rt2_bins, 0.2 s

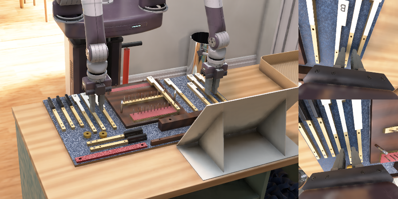R 458 -211 926, 0 0 -100, 0 100 0, 22. L 462 275 907, -1 0 -100, 0 100 0, 21. Base. Camera 1899 -732 1919, -76 39 -53, 42 91 6

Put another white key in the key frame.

0 128 128 128 128 128 128 197 127 128 118 129 128 127 198 128 128 128
